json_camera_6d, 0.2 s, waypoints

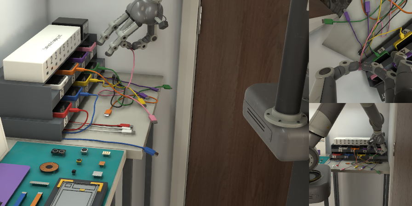R -76 -177 1550, -39 79 48, -77 0 -64, 4, tips 0 -16 159, 30 95 176, 0 12 160, -30 94 176. Base. Camera 1415, 4 -92 -39
{"arm": {"position": [-0.076, -0.177, 1.550], "rotation": [0.502, 0.616, -0.606, -0.771, 0.001, -0.637], "gripper": 0.004, "thumb": [0.000, -0.016, 0.159], "index": [0.030, 0.095, 0.176], "middle": [0.000, 0.012, 0.160], "ring": [-0.030, 0.094, 0.176]}, "base": [0.000, 0.000, 0.000]}

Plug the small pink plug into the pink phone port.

{"arm": {"position": [-0.103, -0.178, 1.557], "rotation": [0.766, 0.535, -0.356, -0.523, 0.198, -0.829], "gripper": 0.000, "thumb": [0.000, -0.001, 0.149], "index": [0.030, 0.095, 0.176], "middle": [0.000, -0.011, 0.145], "ring": [-0.030, 0.094, 0.176]}, "base": [0.000, 0.000, 0.000]}
